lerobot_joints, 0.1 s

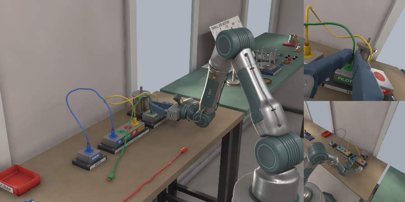R joints 46 34 129 150 74 8, 556 -365 936, 96 -29 -1, -29 -96 0, 8. Torso joints 46. Camera 169 1268 1664, 21 -90 -39, -97 -23 0
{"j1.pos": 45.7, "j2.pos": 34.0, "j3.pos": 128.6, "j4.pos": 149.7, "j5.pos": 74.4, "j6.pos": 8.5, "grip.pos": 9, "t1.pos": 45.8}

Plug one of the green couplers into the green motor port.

{"j1.pos": 45.7, "j2.pos": 35.5, "j3.pos": 128.4, "j4.pos": 149.8, "j5.pos": 75.5, "j6.pos": 7.9, "grip.pos": 6, "t1.pos": 45.8}
